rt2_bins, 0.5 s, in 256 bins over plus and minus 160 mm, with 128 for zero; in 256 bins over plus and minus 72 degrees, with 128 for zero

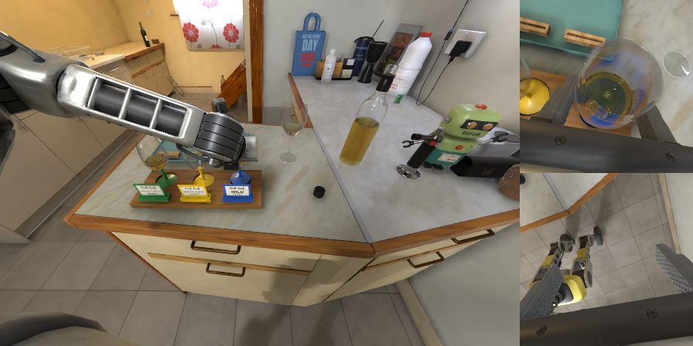R 311 -346 402, 0 0 -100, 0 -100 0, 110. L 477 150 114, 69 13 -71, 19 -98 0, 64. Base. Head 12 44. Camera 121 17 406, 71 15 -69, 20 -98 0

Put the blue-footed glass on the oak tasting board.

0 128 128 128 128 128 128 0 128 127 118 128 128 128 119 128 128 128 128 128
